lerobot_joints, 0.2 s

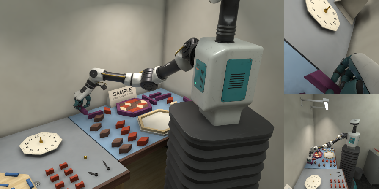R joints 28 43 62 60 -65 -54, 517 -552 68, 9 -16 -98, 88 47 0, 6, tips 18 31 107, 18 61 108, 6 43 67, -10 40 59, -21 39 54. Torso joints 446. Base. Camera 479 802 730, -21 -89 -39, -97 22 2
{"j1.pos": 27.9, "j2.pos": 43.3, "j3.pos": 61.8, "j4.pos": 60.0, "j5.pos": -64.5, "j6.pos": -54.5, "grip.pos": 7, "thumb_x.pos": 18.1, "thumb_y.pos": 31.0, "thumb_z.pos": 106.6, "index_x.pos": 18.0, "index_y.pos": 61.3, "index_z.pos": 108.1, "middle_x.pos": 6.4, "middle_y.pos": 43.4, "middle_z.pos": 66.5, "ring_x.pos": -9.6, "ring_y.pos": 39.9, "ring_z.pos": 59.2, "little_x.pos": -21.1, "little_y.pos": 39.4, "little_z.pos": 53.7, "t1.pos": 445.7, "forward.pos": 0.0, "left.pos": 0.0, "turn_left.pos": 0.0}

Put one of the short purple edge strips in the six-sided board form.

{"j1.pos": 18.6, "j2.pos": 45.0, "j3.pos": 75.0, "j4.pos": 52.3, "j5.pos": -60.4, "j6.pos": -32.5, "grip.pos": 0, "thumb_x.pos": 18.1, "thumb_y.pos": 35.8, "thumb_z.pos": 103.6, "index_x.pos": 19.2, "index_y.pos": 54.7, "index_z.pos": 105.2, "middle_x.pos": 6.4, "middle_y.pos": 43.4, "middle_z.pos": 65.4, "ring_x.pos": -9.7, "ring_y.pos": 40.5, "ring_z.pos": 58.0, "little_x.pos": -20.9, "little_y.pos": 39.9, "little_z.pos": 53.1, "t1.pos": 445.6, "forward.pos": 0.0, "left.pos": 0.0, "turn_left.pos": 0.0}
